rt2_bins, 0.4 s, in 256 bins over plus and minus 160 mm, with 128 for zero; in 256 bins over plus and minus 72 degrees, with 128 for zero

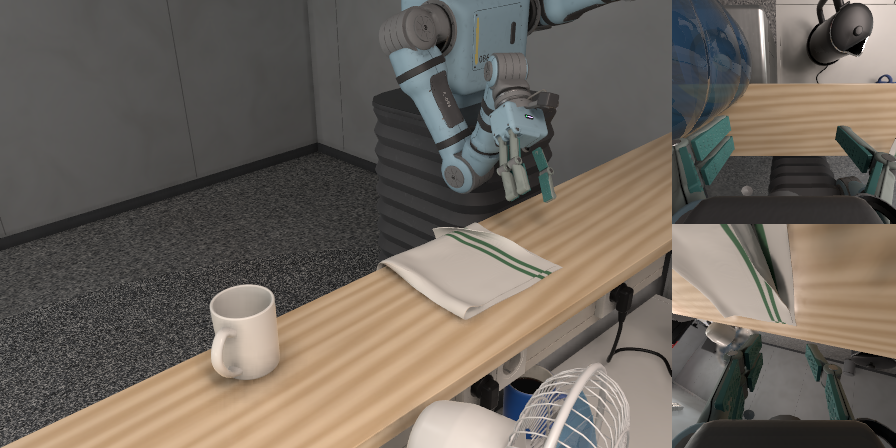R 410 -292 101, 61 -42 -67, 25 91 -34, 56. L 535 86 225, 0 0 -100, 0 -100 0, 120. Camera 960 -1103 511, -72 53 -44, 62 78 -6

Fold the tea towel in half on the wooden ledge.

0 136 116 122 97 153 172 161 128 128 128 128 128 128 0
